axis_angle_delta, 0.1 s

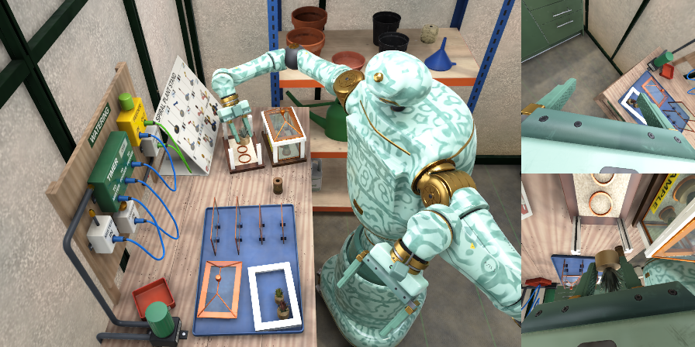R 413 -397 152, -11 59 -80, -98 -18 -1, 40. L 416 431 363, 63 9 -77, 27 -96 11, 110. Base. Camera 708 756 1154, -20 -67 -71, -94 34 -5

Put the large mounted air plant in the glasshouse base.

right position: -0.2 -1.8 -1.9; rotation: 0.45 0.03 -0.89 8.1; gripper: 3.6
left position: 0.0 0.0 0.0
base: 0.0 0.0 0.0
